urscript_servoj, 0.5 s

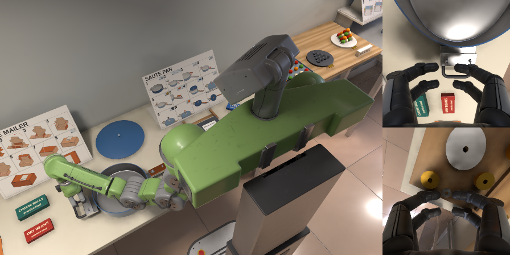R joints 55 17 18 65 136 125 50, 356 -593 825, 0 0 -100, 86 51 0, 19, tips 18 -17 130, 18 18 130, -18 18 131, -18 -18 131. L joints 46 19 28 63 125 142 80, 426 560 904, 0 0 -100, -100 -2 0, 26, tips 18 21 131, 18 -21 131, -18 -21 131, -18 21 131. Torso joints 749. Base. Camera -323 377 2041, 57 -28 -77, -48 -88 -3
servoj([0.9646, 0.2968, 0.3160, 1.1372, 2.3791, 2.1808, 0.8741]) # right
rq_move(217) # right
set_thumb([0.018, -0.017, 0.130]) # right
set_index([0.018, 0.018, 0.130]) # right
set_middle([-0.018, 0.018, 0.131]) # right
set_ring([-0.018, -0.018, 0.131]) # right
servoj([0.8105, 0.3286, 0.4811, 1.1082, 2.1764, 2.4747, 1.3889]) # left
rq_move(202) # left
set_thumb([0.018, 0.021, 0.131]) # left
set_index([0.018, -0.021, 0.131]) # left
set_middle([-0.018, -0.021, 0.131]) # left
set_ring([-0.018, 0.021, 0.131]) # left
set_torso([0.749])
set_base([0.000, 0.000, 0.0000])

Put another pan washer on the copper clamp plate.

servoj([0.9645, 0.2954, 0.3122, 1.1377, 2.3838, 2.1726, 0.8789]) # right
rq_move(238) # right
set_thumb([0.018, -0.014, 0.131]) # right
set_index([0.018, 0.012, 0.130]) # right
set_middle([-0.018, 0.009, 0.131]) # right
set_ring([-0.018, -0.009, 0.131]) # right
servoj([0.8099, 0.3279, 0.4827, 1.1085, 2.1747, 2.4765, 1.3880]) # left
rq_move(203) # left
set_base([0.000, 0.000, -0.0001])
